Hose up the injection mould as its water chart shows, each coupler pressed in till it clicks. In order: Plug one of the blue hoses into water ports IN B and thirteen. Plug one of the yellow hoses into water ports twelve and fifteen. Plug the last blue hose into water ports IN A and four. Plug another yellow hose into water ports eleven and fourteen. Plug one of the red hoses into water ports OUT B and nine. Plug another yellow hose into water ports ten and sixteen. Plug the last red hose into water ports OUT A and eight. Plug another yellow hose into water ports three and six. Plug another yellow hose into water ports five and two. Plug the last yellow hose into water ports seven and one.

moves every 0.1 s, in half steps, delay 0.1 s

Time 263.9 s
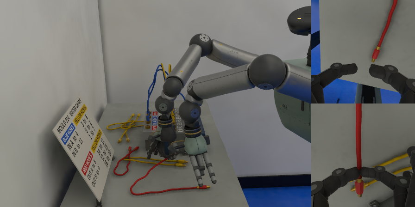C517 R498669599500600500423500563000t500486630i523578645m500503632r477577645e543562651 L526662550511599496485506599017t500518629i523398629m500484630r477397629e572562507

L485542537500518500500
L491544526500514500500
L497544514502510502500
L500544504
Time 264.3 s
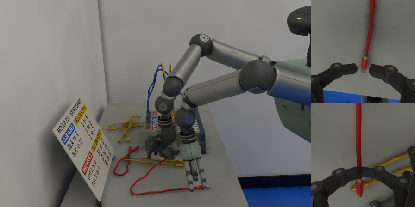C517 R498669599500600500423500563000t500486630i523578645m500503632r477577645e543562651 L522671558511599494498506600017t500518629i523398629m500484630r477397629e567567516

L502544500
L502542498
L502534500
L502518500
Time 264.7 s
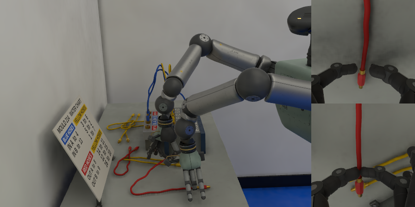C517 R498669599500600500423500563000t500486630i523578645m500503632r477577645e543562651 L522681558511599495500505600017t500518629i523398629m500484630r477397629e565574517

L502506498
Lt500499501m500503500
Lt500497502m500504501
Lm500504501
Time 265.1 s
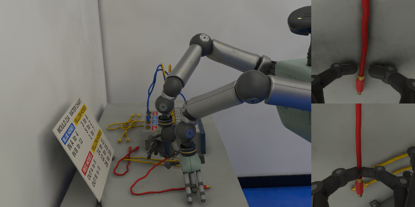C517 R499669599500600500423500563000t500486630i523578645m500503632r477577645e543562651 L522683559510599495500505600015t500517627i523398629m500484630r477397629e565575517

Lt500497502m500504501
Lt500497501m500504500
Lm500505500
Lt500497501m500504500
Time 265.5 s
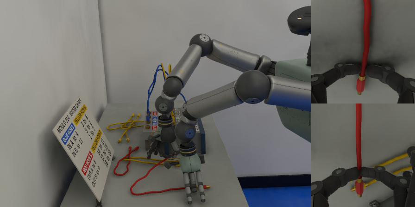C517 R498669599500600500423500563000t500486630i523578645m500503632r477577645e543562651 L522683559510599496500504600006t500513628i523398629m500490630r477397629e565575517

Lm500504500
Lt500497501m500505500
Lt500500501m500502499
Lt500498499i500503503m500506497r500502502
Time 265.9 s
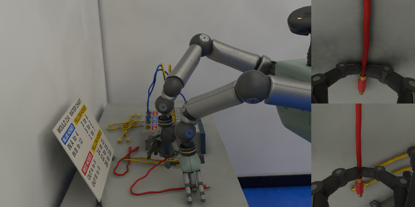C517 R498669599500600500423500563000t500486630i523578645m500503632r477577645e543562651 L522683559510599495500505600004t500512628i523398629m500491631r477397629e565575517

Lt500496498i500506505m500509495r500506505
Li500506505r500507506
Li500506505r500506505
Li500506505r500506505
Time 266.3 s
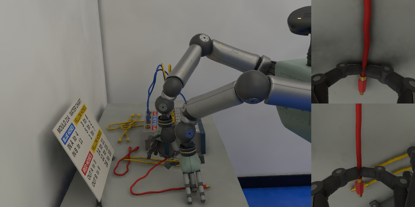C517 R498669599500600500423500563000t500486630i523578645m500503632r477577645e543562651 L522683558510599495500505600003t500512628i523401633m500492630r477402633e565575517

Lr500506505
Li500506505r500506504
R502488500500502500500 L504490496500500500500t500492496i500507505m500514491r500502502
R504470500500506502500 L502462496500498504500t500486492m500522484
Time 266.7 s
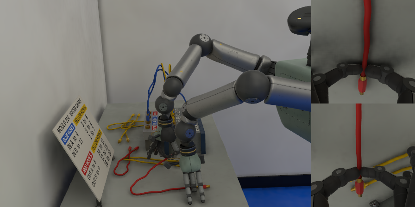C517 R498669599500600500423500563000t500486630i523578645m500503632r477577645e543562651 L522683558510599495500505600003t500512628i523403634m500492630r477408638e565575517

R508450502498510504500 L502428498502496510500t500483489m500526479e519448481
R510434504496514506500 L502400496503494514500i500501500r500501500
R510422504496518506500 L500384496503494516500t500484489m500525480r500503502
R510420502498520506500 L498380496503494516500t500485490m500524482r500505503
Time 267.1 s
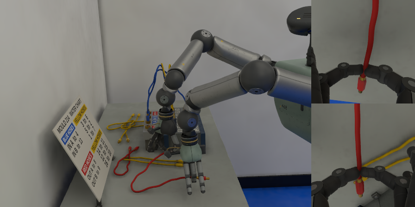C517 R499659600497600498427499569000t500486630i523578645m500503632r477577645e546557655 L521670558503600495497505600000t500510628i523414642m500494629r477410639e569565513

R508416504498522506500 L496380494503492514500t500488493i500498498m500519487r500507504
R510410504496524508500 L496380494501492514500t500491495i500498499m500515491
R512402506494530510500 L494380494499490514500t500492496i500497498m500513492r500504502
R514396505492532510500 L494380494499490514500i500495497r500503501
